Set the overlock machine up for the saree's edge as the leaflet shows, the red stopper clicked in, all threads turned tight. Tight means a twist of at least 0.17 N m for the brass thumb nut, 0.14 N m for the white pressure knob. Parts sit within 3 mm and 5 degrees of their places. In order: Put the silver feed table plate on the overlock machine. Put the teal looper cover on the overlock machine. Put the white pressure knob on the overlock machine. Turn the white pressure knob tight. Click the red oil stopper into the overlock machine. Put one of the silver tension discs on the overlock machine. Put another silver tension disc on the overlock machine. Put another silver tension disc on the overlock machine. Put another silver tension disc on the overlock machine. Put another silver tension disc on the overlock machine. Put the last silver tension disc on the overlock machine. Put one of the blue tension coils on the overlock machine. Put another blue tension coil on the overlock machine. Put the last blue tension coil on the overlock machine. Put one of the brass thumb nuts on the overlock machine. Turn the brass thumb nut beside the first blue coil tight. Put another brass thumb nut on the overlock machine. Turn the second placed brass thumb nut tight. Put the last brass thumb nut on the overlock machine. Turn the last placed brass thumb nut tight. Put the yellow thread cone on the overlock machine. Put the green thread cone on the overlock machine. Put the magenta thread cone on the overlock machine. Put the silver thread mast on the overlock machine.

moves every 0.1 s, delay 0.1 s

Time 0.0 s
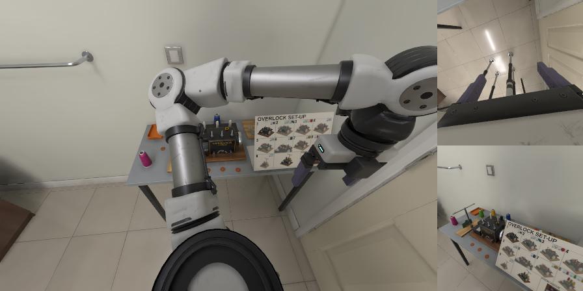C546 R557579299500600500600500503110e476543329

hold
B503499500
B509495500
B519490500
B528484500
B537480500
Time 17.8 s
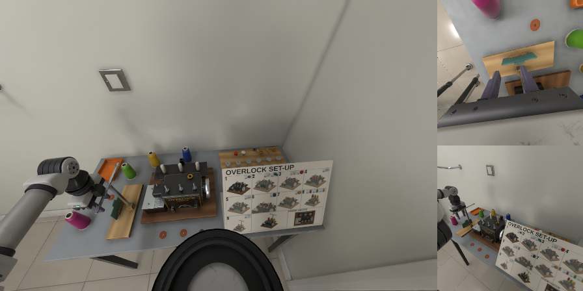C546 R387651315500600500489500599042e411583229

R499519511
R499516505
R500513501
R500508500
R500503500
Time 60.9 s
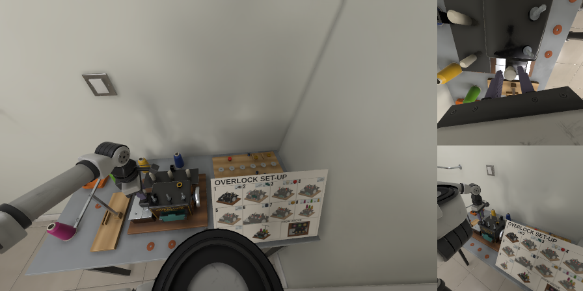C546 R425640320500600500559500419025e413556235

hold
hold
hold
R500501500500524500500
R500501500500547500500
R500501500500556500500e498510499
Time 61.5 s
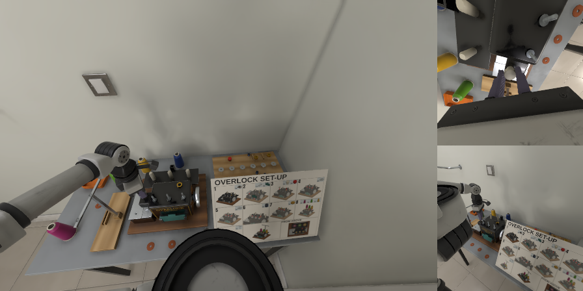C546 R425640320500600500531500405023e413557235

R500501500500557500500
R500501500500558500500
R500501500500558500500
R500501500500558500500
R500501500500558500500e498511497
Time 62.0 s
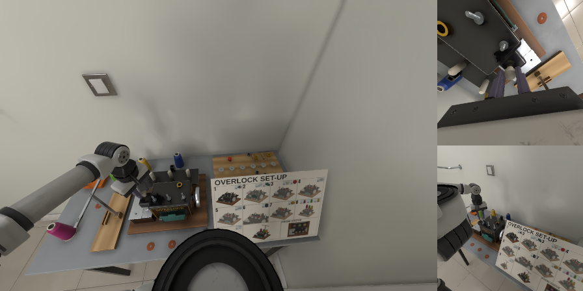C546 R425640320500600500433500426023e412561234

R500501500500558500500
R500501500500558500500
R500501500500558500500
R500501500500558500500
R500501500500557500500
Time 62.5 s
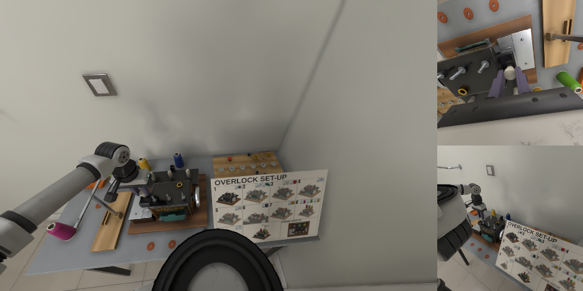C546 R425640320500600500401500513023e411565233

R500501500500557500500
R500501500500557500500
R500501500500558500500
R500501500500558500500e499509498
R500501500500557500500
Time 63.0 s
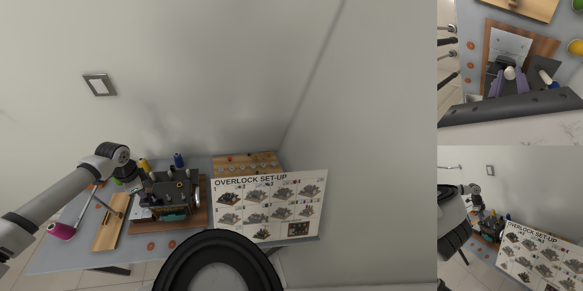C546 R425640320500600500462500593023e411567233

R500501500500552500500
R501501500500548500500
R501501500500546500500
R500501500500546500500
R500501501500545500500
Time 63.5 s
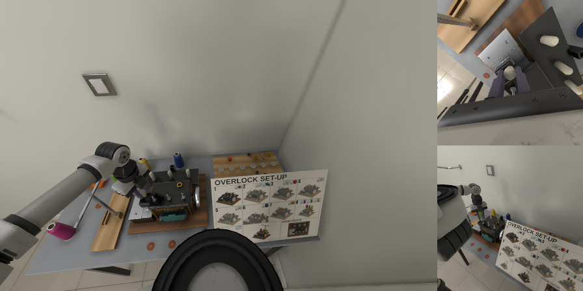C546 R425640320500600500549500587024e411569233

R500501501500543500500
R500501500500531500500
R500501500500518500500
R500501500500508500500
hold
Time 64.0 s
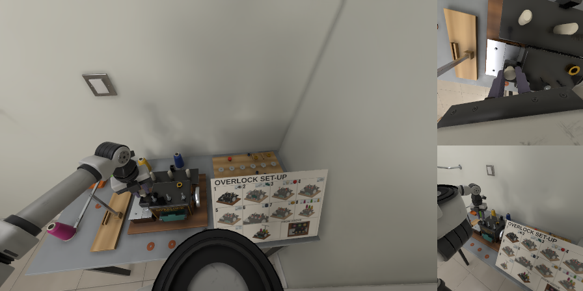C546 R425640320500600500587500550023e411569233

hold
R500501500500502500512
hold
R500501501500501500500
hold
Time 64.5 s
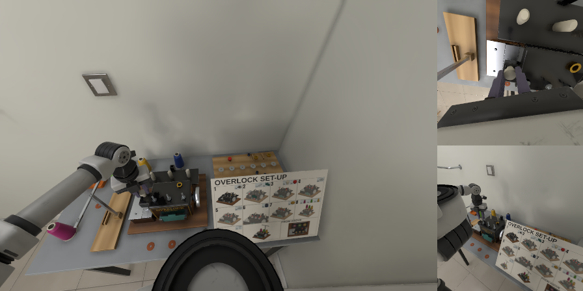C546 R425641320500600500588500548035e411569233

R500500500
hold
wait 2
R502487501
R506477504500500500497
R520481515
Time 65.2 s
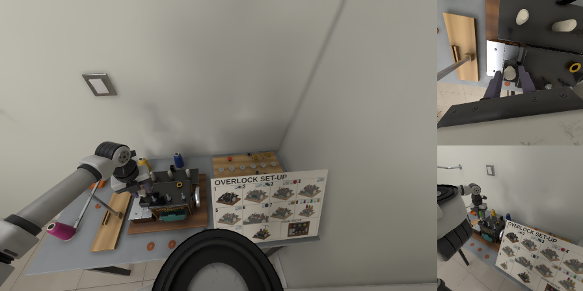C546 R426636321500600500588500548035e411567233

R535492527
R542499533
R544501534
R545503533
R545504533
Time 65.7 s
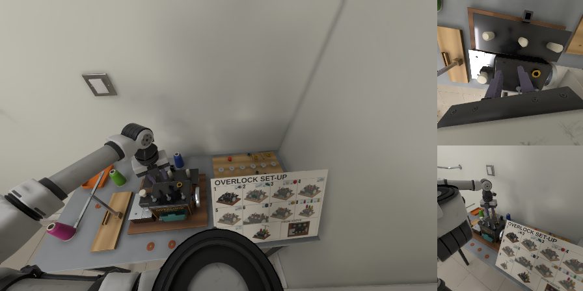C546 R444634336500600500588500548032e410565257

R544505533
R543506533
R543508533
R543510533
R543514533
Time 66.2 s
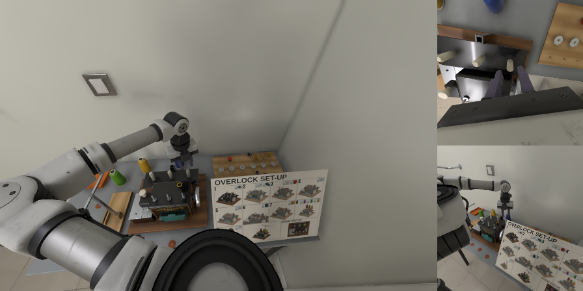C546 R470638356500600500588500548032e417567285

R542518532
R540522530
R539523530
R539524530501500500500
R540524530
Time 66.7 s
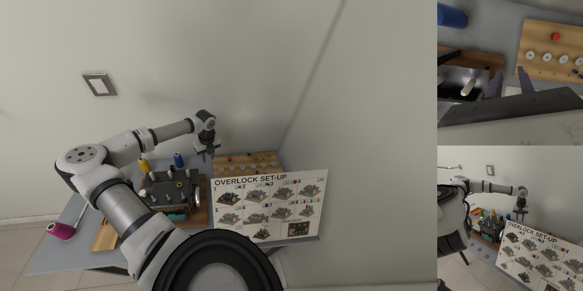C546 R489648371500600499588500548032e431575309

R540524530
R539524529
R535522527e535520527
R530518524
R521513517
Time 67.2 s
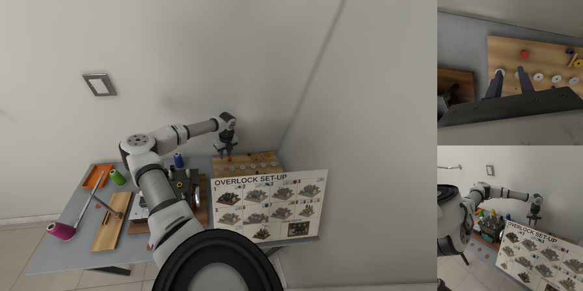C546 R509661386500600499588500548032e449585325

R513509511
R506504506501500500500
R502501502
hold
hold
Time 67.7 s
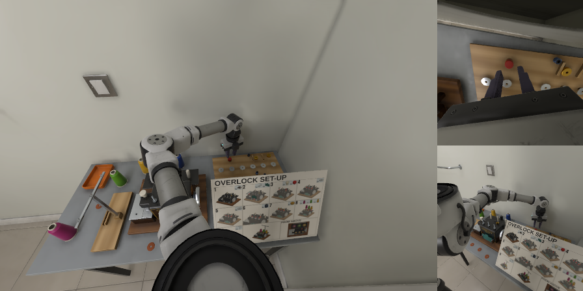C546 R515665390500600500588500548032e454587328

R499508501
R498515502
R498519501
R498517501
R499514500
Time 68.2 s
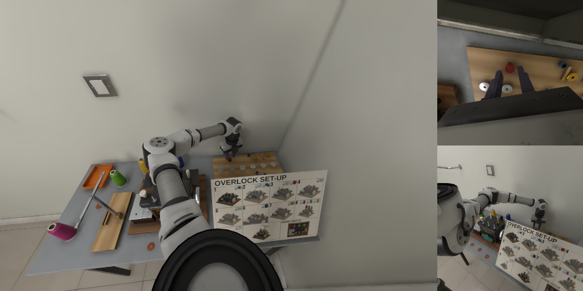C546 R514672391500600500588500548032e455590328

R500511500
R500506500
hold
hold
R500500500500500500468
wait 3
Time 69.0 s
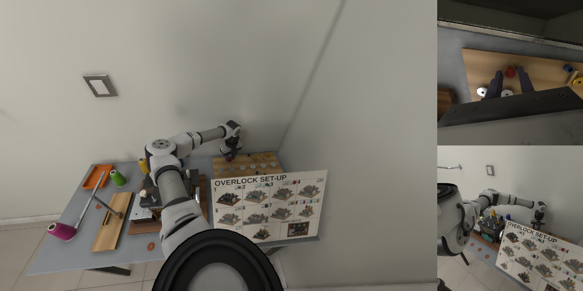C546 R514675391500600500588500548032e455592328

hold
hold
hold
hold
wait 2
R499488500
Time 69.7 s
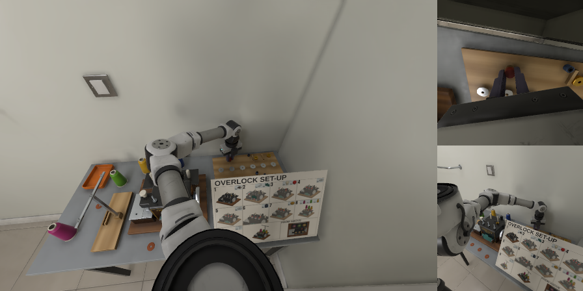C546 R514674391500600500588500548019e455592328

R497477497
R487471487
R477472476
R470473471
R468475468
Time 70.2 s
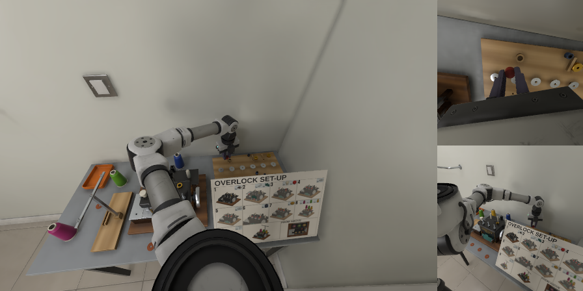C546 R505661383500600501588499548019e443583321

R467476467
R467476467
R467476467
R467476467e471486462
R467476467
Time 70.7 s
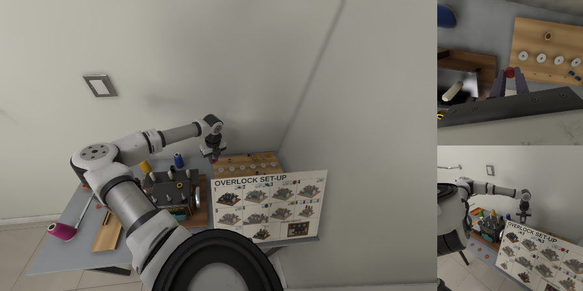C546 R486645363500600501588500548019e426572302

R467476467
R467475468
R467478467
R465482466
R465486465499500499500
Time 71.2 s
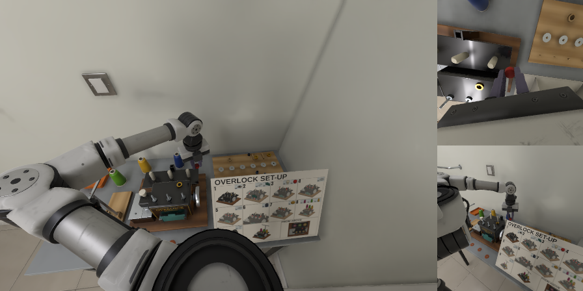C546 R469634345500600501588500548019e414565278

R467492467
R470497470
R478503478
R487507487
R494507495
